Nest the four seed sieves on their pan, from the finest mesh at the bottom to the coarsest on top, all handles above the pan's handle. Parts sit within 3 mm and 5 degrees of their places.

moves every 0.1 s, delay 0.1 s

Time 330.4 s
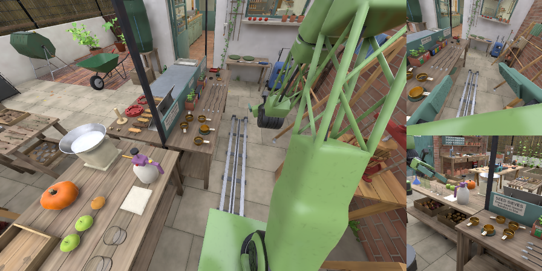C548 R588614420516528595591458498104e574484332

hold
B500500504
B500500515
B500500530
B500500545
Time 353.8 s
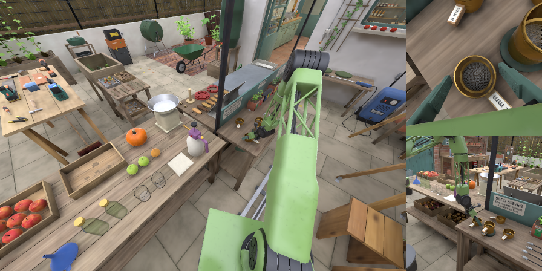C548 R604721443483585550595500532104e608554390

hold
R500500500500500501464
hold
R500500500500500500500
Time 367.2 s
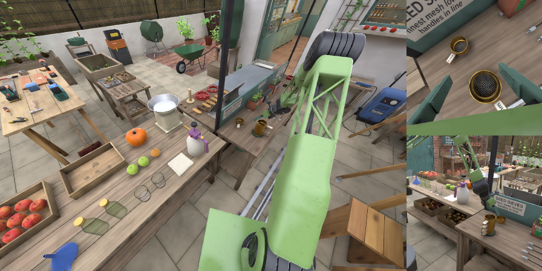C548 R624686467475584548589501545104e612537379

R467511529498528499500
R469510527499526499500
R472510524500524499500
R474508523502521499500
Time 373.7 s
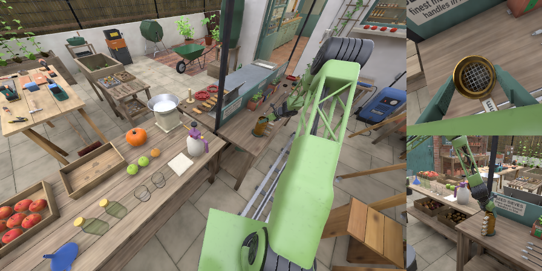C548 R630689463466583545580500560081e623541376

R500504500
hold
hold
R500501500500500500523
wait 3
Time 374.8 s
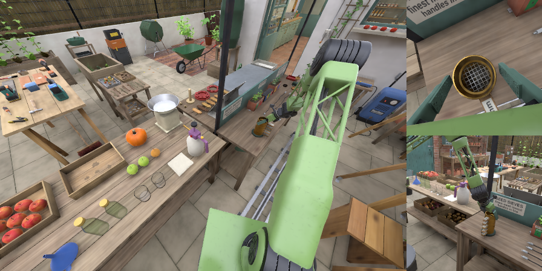C548 R630691463466583545580500560104e624542377

R500498500
R501490498
R503479496
R505470493
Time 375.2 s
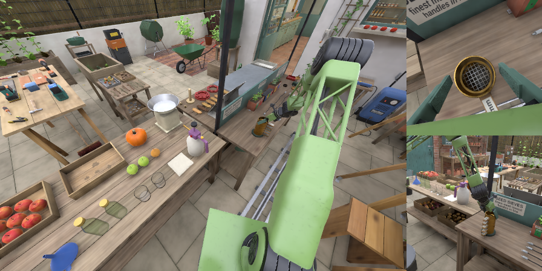C548 R630688462466583545580500560104e623541376

R507465490
R510467487
R511470486
R510477488
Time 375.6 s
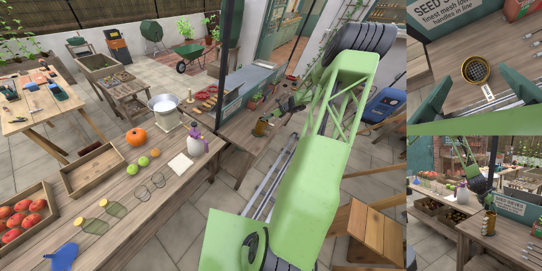C548 R633676458466583545580500560104e623531368

R507483490
R504489494
R502494497
R501498499
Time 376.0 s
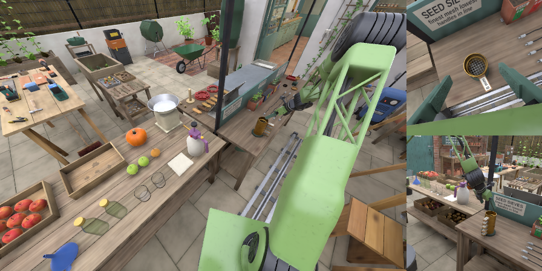C548 R637667454466583545580500560104e624524363

hold
hold
hold
hold
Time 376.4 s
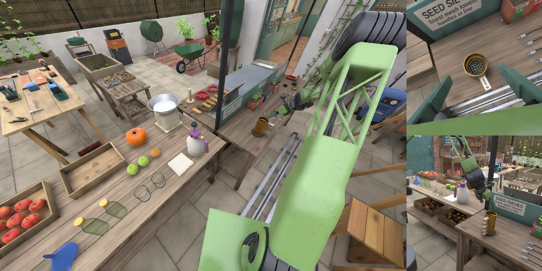C548 R637667453466583545580500560104e624524362

hold
hold
hold
hold
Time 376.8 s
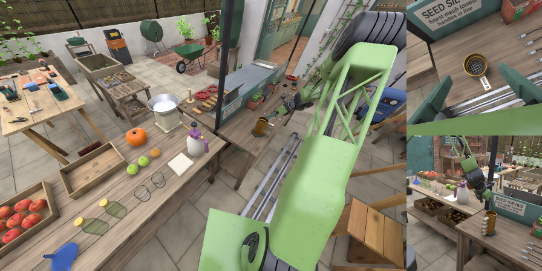C548 R637667454466583545580500560104e624524362

done
